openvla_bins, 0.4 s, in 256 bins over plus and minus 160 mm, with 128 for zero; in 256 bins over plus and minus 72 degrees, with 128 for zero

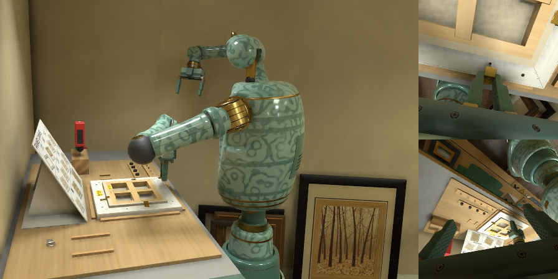R -104 -238 1955, -18 97 -15, 94 12 -32, 110. L -182 150 1552, -6 97 22, -35 -23 91, 15. Base. Camera 1450, 5 -97 -22

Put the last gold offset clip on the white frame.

128 128 128 128 128 128 255 125 132 128 128 128 128 0 128 128 128
